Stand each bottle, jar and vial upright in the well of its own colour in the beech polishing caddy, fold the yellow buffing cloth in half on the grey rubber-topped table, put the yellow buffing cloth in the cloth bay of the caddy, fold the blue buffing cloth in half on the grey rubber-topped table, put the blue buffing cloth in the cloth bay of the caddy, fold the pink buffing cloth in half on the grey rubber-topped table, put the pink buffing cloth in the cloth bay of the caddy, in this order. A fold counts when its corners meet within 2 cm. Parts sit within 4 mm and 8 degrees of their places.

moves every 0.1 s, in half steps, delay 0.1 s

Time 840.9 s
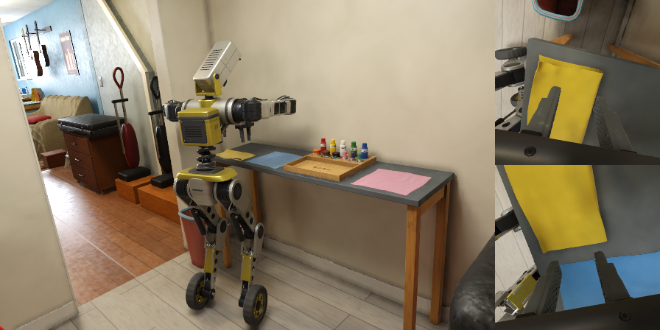C517 R489624777500600500571500570040e549572738 L450623817500600500571501570040e380571801

hold
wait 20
R499510498 L499510498
R497522495 L495522496
R494540492 L490540493
R491556489 L487556488
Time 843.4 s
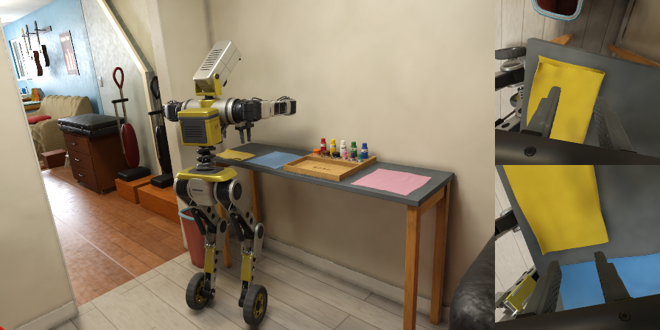C517 R488626777500600500571500571040e549573738 L449626816500600500571500570040e379572801

R488568484 L486568485
R486570483 L484570485
R487556486 L485558487
R489540488 L489540488
R490524491 L490524491
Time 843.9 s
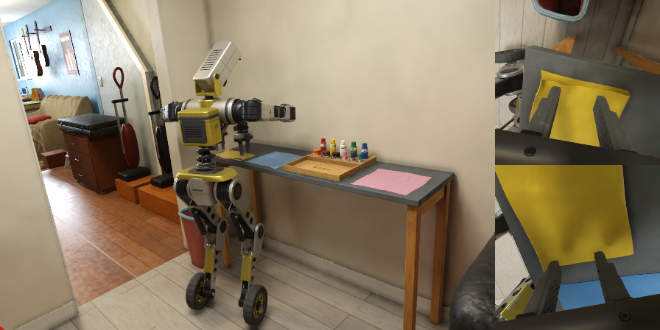C517 R485643773500600500571500570040e548583737 L445643813500600500571500570040e375578798

R490514491 L490514491
R490508491 L490508491
R490508491 L490508491
R492508491 L492508491
R492508491 L494508492
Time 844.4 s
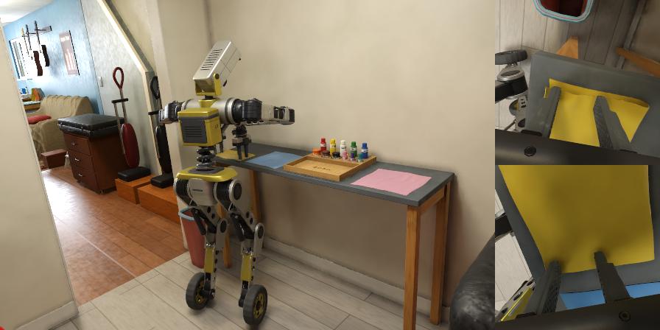C517 R482647771500600500571500570040e546585738 L442647810500600500571500570040e373580797

L495504494
hold
hold
hold
hold
R501492498 L498492499
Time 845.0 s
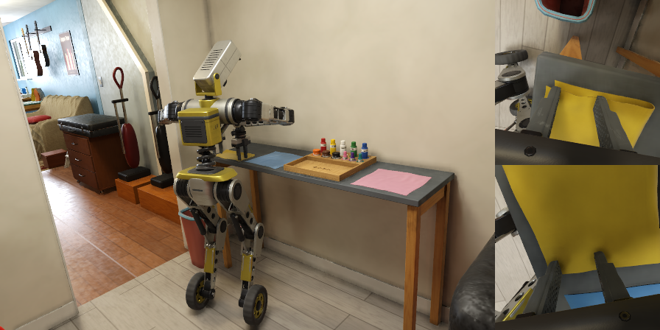C517 R481648770500600501571499570040e546586738 L442648809500600500571500570040e372580796

R502478501 L499478502
R509460511e507470504 L511460512
R521448521 L523448521
R531448530 L532448532
R535456535 L537456536
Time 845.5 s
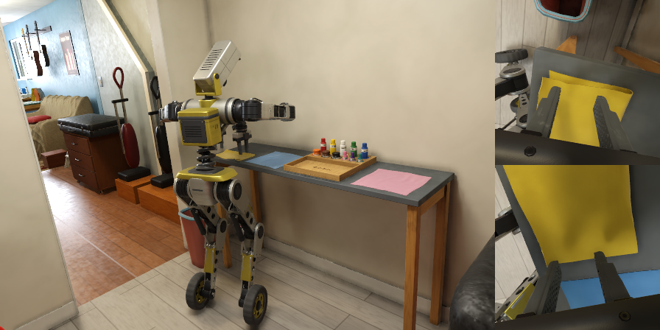C517 R485638773500600501571500570040e548581738 L445638812500600500571500570040e373577798

R527468529 L531468530
R518480518 L520480518
L508492509
R501498502
L500500500
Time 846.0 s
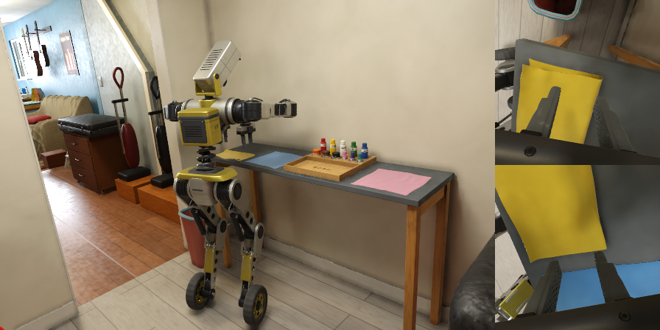C517 R490632778500600500571500570040e550576737 L450632818500600500571500570040e381575801

hold
R500502500 L500502500
R502510507498500501500 L506510502499500502500
R504520514497500503503 L512522501497500503503
R507536525497500503500 L520538504495500503500
R509550532494500505500 L524550503494500505500
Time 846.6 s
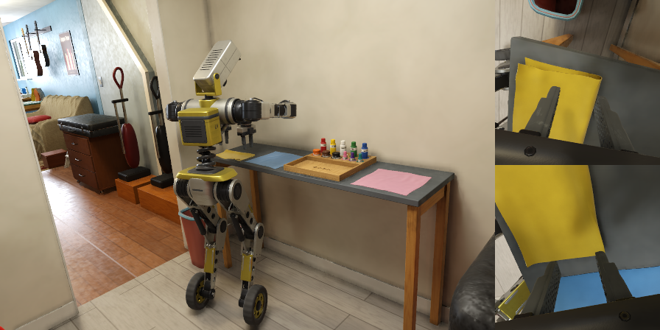C517 R491635780499600499571502570043e549577738 L452636818498600498571502570043e383576801

R506552523 L516552503
R504544509499500502500 L508544502
R501530502 L502528501
R501518502 L502516501
R503512505 L503512503
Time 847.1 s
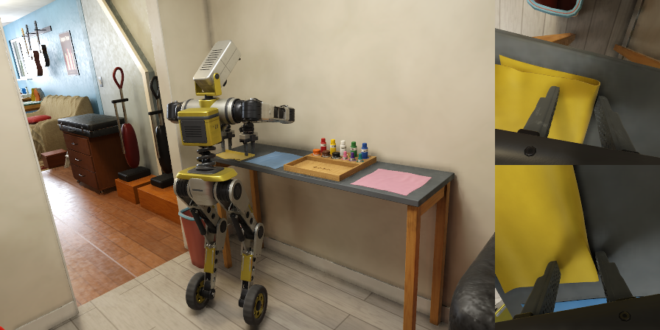C517 R492647784496600496571505570043e547584738 L455647819496600496571505570043e389581802

R505510504 L503510503
hold
R502502501 L502502501
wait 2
R500502500500500500496 L500502500500500500496
R499502498500500500491 L499502498500500500491
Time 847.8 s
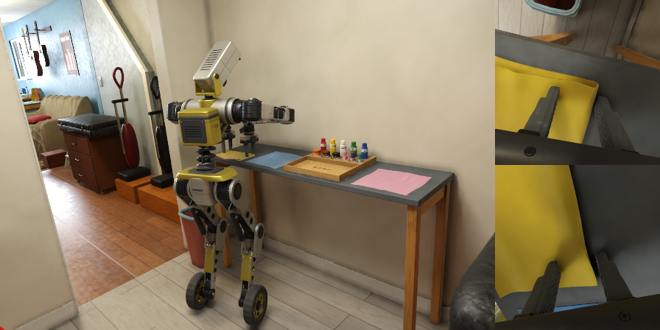C517 R492648785496600497571505570043e546585738 L456648819496600497571505570043e390582802

R495502494 L495502496
R495502494500500500492 L495502496500500500492
R495502494 L495502494
R495502496498500499497 L495502494500500500496
R495502494 L495502496
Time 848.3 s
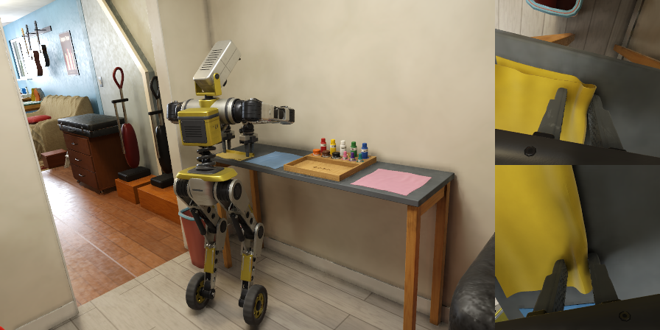C517 R492648784496600497571505570026e547585738 L455648819496600497571505570026e389582801

R495502494 L495504496e498492501
Le498492501
hold
hold
R498502499500500500494 L497502497498500501495
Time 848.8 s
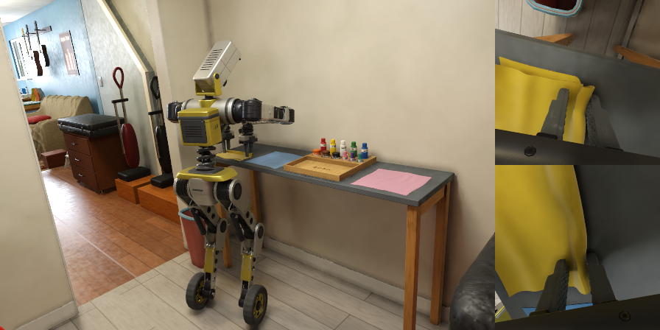C517 R491648783497600496571505570023e546585738 L455648818497600497571504570022e388581801

R497502497500500500490 L495502496498500501490
R497502497 L495502496
R497502497500500500494 L496504499500500500494
L497504497500500500494
R499504498500500500495 L495504496
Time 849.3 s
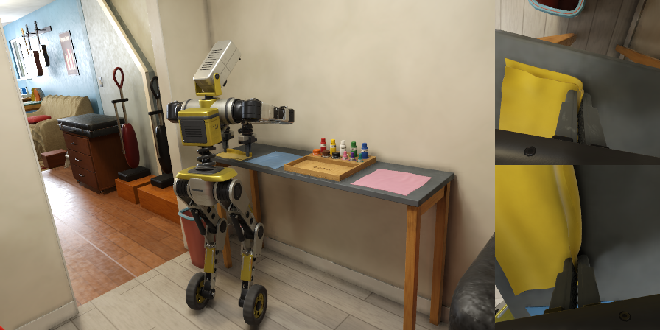C517 R490648783497600496571505570004e546585738 L454648817496600496571505570004e387581801

R497504497
R495504494 L495504496
hold
hold
hold
R499496498500500500500 L497498497500500500500
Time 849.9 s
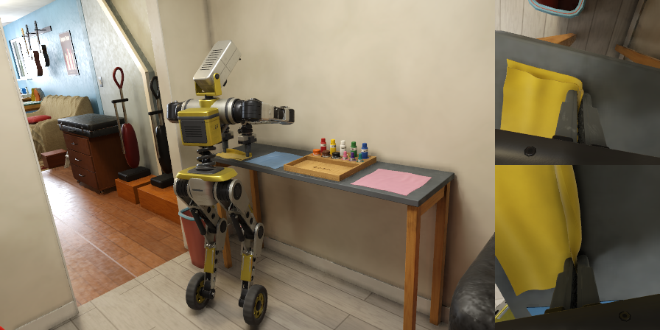C517 R490648782497600497571505570003e546585738 L453648817497600497571505570004e386581801

R497490497502500499500 L497490497502500499500
R495476496503500497500 L495476496503500497500
R493464494504500495500e502472507 L493464494504500495500
R488458490504500495500 L490458491504500495495
R486456485 L487454488
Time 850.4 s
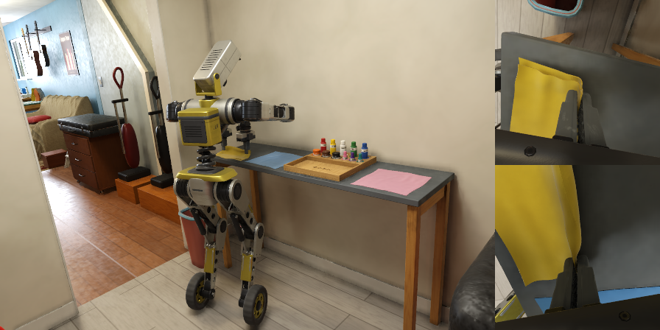C517 R488642781500600500571501570003e547582739 L452642815499600499572501570004e383579801

R484454483 L486454485
R484454483 L487452486
R487452488 L489452488
R492450491 L492450493
R495448494 L497450497
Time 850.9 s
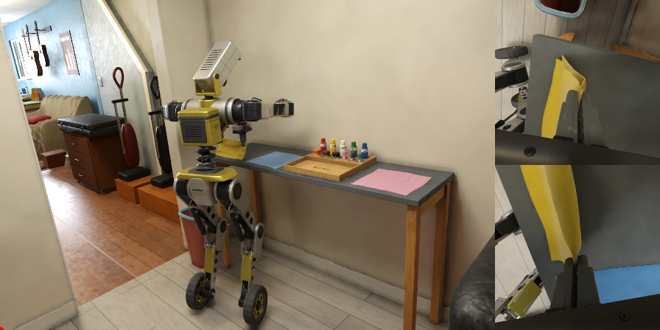C517 R484629777500600500571500570003e546576740 L448629812500600500572500570003e377573800

R498450499 L498450499
R500454500 L500454500
R500460500 L500460500
R500472500 L500472500
R500482500 L500484500
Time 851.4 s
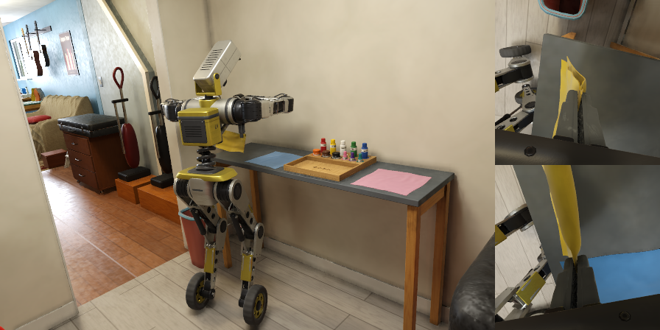C517 R484616777500600500571500570003e546569741 L448616811500600499572500570003e377568800

R500492500 L500492500
hold
L500500500502500501500
hold
hold
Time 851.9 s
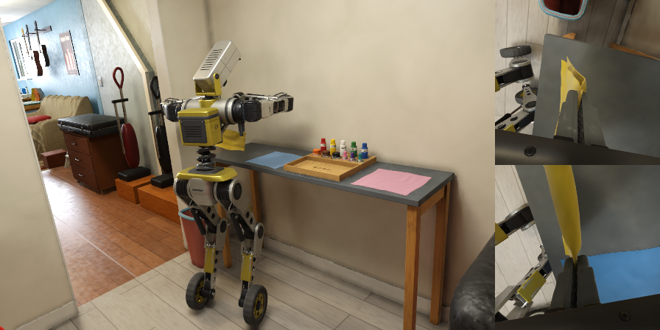C517 R484615777500600500571500570003e546568741 L448615811500600500572500570003e377567800

hold
hold
hold
hold
hold
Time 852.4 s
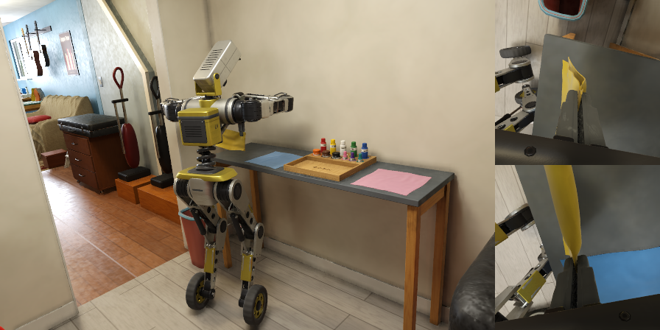C517 R484615777500600500571500570003e546568741 L448615811500600500572500570003e377567800

hold
hold
hold
hold
hold
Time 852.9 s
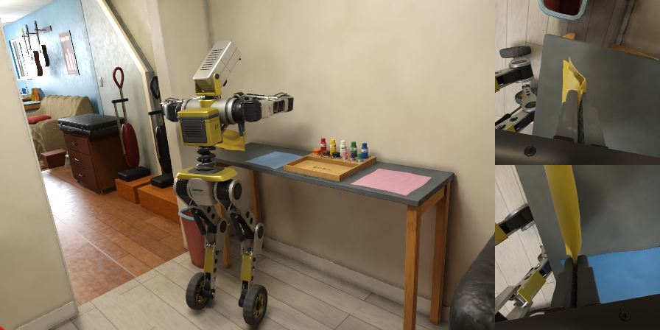C517 R484615777500600500571500570003e546568741 L448615811500600500572500570003e377567800

hold
hold
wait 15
B500500496
B500500487
B500500476
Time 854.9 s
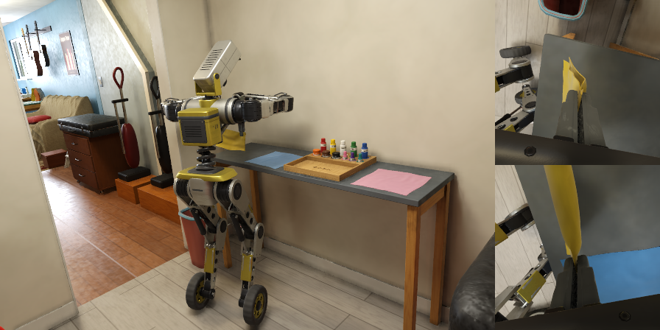C517 R484615776500600500571500570003e546568741 L448615811500600500572500570003e378567801

L502500501 B500500465
B500500455
R502500499 L502500501 B500500446
B500500439
L502500499 B500500433
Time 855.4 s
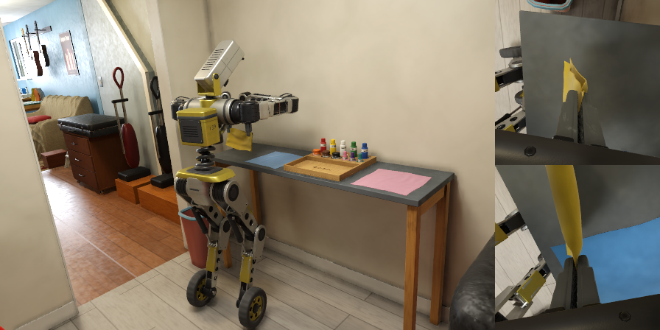C517 R496615770500600500581500559003e552568726 L466615810500600500581500558003e394568810

R500500500500502500500 B500500428
B500500425
B500500423
B500500423
B500500425
